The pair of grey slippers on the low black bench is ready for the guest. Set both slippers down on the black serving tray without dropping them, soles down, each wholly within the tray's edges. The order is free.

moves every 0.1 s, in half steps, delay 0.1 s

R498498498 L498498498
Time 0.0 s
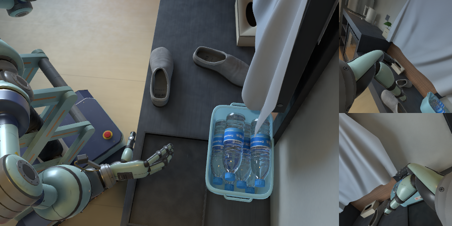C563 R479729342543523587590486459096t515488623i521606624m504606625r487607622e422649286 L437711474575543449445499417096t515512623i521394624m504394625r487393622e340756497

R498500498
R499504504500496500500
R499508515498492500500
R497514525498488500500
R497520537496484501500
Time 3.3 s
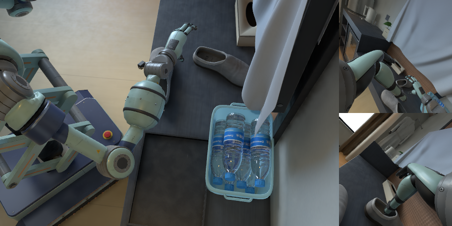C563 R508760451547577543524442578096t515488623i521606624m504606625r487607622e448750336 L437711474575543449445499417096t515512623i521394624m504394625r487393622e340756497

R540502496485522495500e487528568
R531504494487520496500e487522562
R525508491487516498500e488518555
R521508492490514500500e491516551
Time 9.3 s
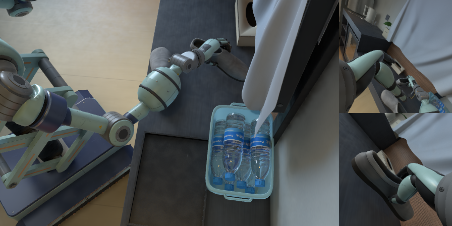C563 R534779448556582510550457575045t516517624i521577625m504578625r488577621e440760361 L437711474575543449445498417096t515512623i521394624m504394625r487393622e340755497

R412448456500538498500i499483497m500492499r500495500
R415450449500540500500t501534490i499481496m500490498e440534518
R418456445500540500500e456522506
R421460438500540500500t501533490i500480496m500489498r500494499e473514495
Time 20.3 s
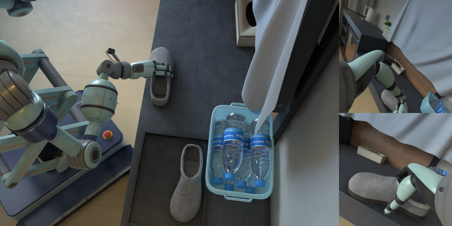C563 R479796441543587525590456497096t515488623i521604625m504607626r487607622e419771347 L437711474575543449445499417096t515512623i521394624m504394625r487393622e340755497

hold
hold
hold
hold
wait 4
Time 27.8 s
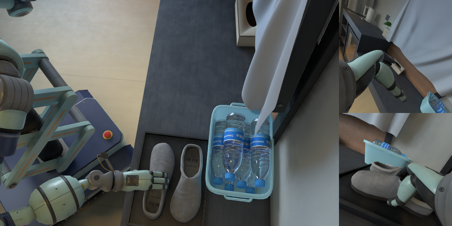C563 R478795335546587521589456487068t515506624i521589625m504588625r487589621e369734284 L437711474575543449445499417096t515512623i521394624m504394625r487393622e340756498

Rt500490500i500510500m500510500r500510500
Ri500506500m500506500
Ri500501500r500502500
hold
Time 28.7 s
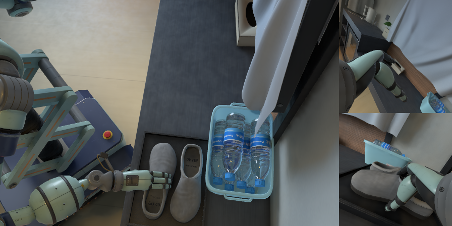C563 R478794335546587521589456487089t515494624i521599625m504599625r487600621e369734283 L437711474575543449445499417096t515512623i521394624m504394625r487393622e340756497

R495476497
R493470495
R489464494
R484460493e498482490
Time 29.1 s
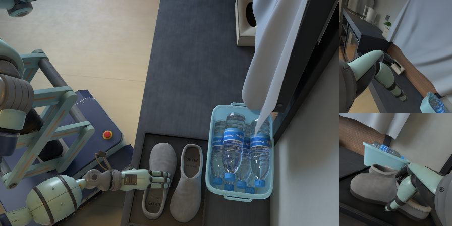C563 R477789334546587520589456487089t515494624i521599625m504599625r487600621e368729281 L437711474575543449445499417096t515512623i521394624m504394625r487393622e340756497

R478454490e483484497
R471442485e461490510
R468430482e440504528
R477422476e447514533
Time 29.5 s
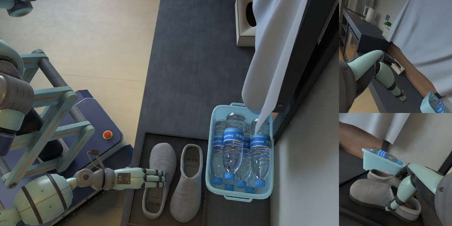C563 R472777332546587520589456488089t515494624i521599625m504599625r487600621e356725284 L437711474575543449445499417096t515512623i521394624m504394625r487393622e340755497

R490418471e472514524
R508426466500500502500e501510504
R519434464e524506489
R524446465e535506483
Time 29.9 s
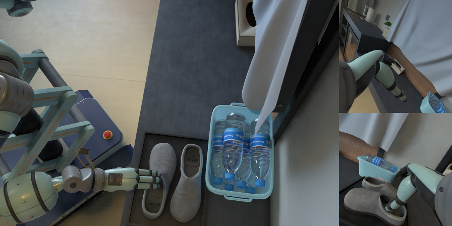C563 R472761326545587520589456488089t515494624i521599625m504599625r487600621e350724286 L437711474575543449445499417096t515512623i521394624m504394625r487393622e340755497

R522456467e536510485
R514474479
R502490491
R497498496
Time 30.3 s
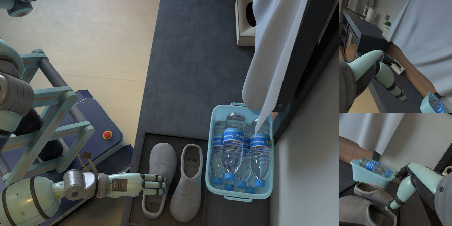C563 R476753321545587520589457488089t515494624i521599625m504599625r487600621e353723284 L437711474575543449445499417096t515512623i521394624m504394625r487393622e340755497

R498500498
hold
hold
hold
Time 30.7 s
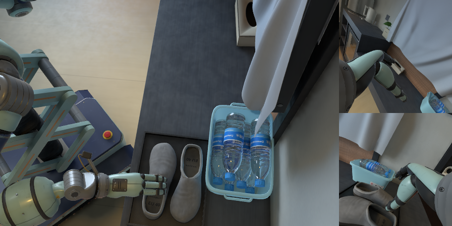C563 R476753321545587520589456488089t515494624i521599625m504599625r487600621e353723284 L437711474575543449445499417096t515512623i521394624m504394625r487393622e340755497

R497502496
hold
hold
hold
hold
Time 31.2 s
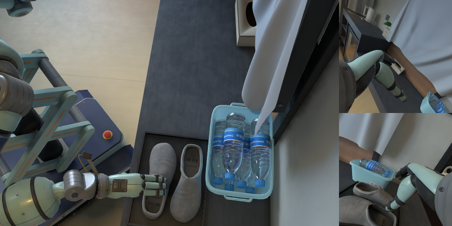C563 R476753320545587520589456488089t515494624i521599625m504599625r487600621e353723284 L437711474575543449445499417096t515512623i521394624m504394625r487393622e340755497

hold
hold
hold
hold
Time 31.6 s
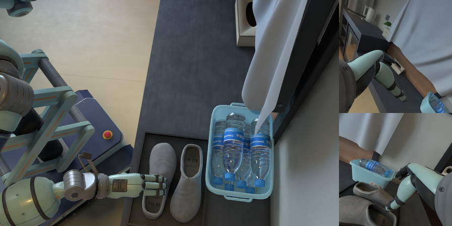C563 R476753320545587520589456488089t515494624i521599625m504599625r487600621e353723284 L437711474575543449445499417096t515512623i521394624m504394625r487393622e340755497

hold
hold
hold
hold
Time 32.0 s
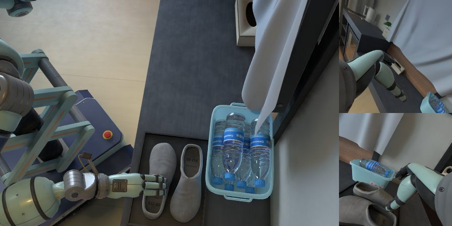C563 R476753320545587520589456488089t515494624i521599625m504599625r487600621e353723284 L437711474575543449445499417096t515512623i521394624m504394625r487393622e340755497

done
